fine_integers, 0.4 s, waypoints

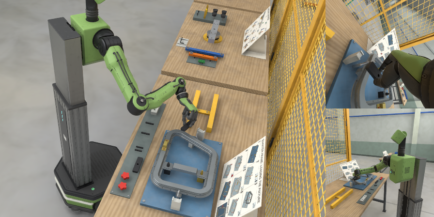R 332 -570 124, -42 -38 -83, 37 -90 22, 13, tips 16 27 124, 15 65 126, 7 45 63, -11 44 56. Base. Camera -648 -1651 1403, 46 62 -63, 84 -54 8
33180,-56979,12366,26978,4479,-7075,1296,1644,2693,12441,1489,6488,12567,691,4489,6302,-1072,4350,5603,0,0,0

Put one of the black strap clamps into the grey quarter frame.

36211,-59982,12317,28029,4329,-7883,0,1609,3891,12144,1659,5336,12261,689,4495,6298,-1071,4358,5605,-3,0,-14
